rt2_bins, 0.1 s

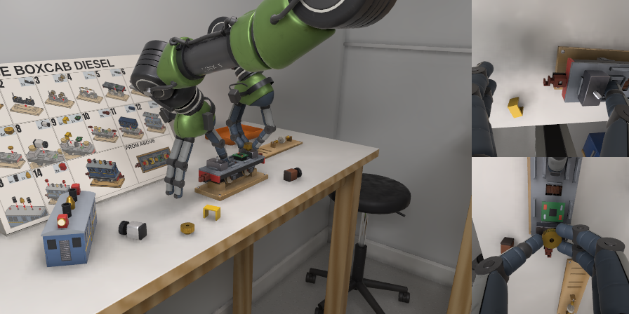R 552 -50 89, 6 1 -100, 99 14 6, 14, tips 0 -16 145, 12 15 146, -12 15 146. L 558 105 56, 0 -14 -99, -3 -99 14, 126, tips 0 76 145, 12 -74 147, -12 -74 147. Base. Camera 26 689 351, 58 -76 -31, -79 -61 2

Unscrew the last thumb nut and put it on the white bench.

0 129 128 128 128 129 173 255 128 128 128 128 128 128 128 128 129 128 128 128 128 128 128 15 128 128 128 128 128 128 128 128 128 128 128 128
